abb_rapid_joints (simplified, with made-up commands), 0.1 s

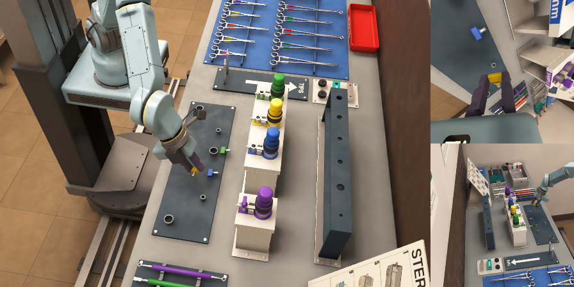R joints 45 33 -17 95 38 50 -8, 452 -454 106, 51 -7 -86, 85 -13 51, 23. Torso joints 493. Base. Camera 607 -1026 917, -12 62 -77, 98 19 0
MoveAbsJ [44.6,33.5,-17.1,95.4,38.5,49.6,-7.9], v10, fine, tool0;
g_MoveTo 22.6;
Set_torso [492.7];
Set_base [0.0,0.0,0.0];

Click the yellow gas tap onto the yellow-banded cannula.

MoveAbsJ [47.1,30.3,-12.6,100.7,55.8,49.4,-4.6], v300, fine, tool0;
g_MoveTo 0.4;
Set_base [0.0,-0.2,0.0];
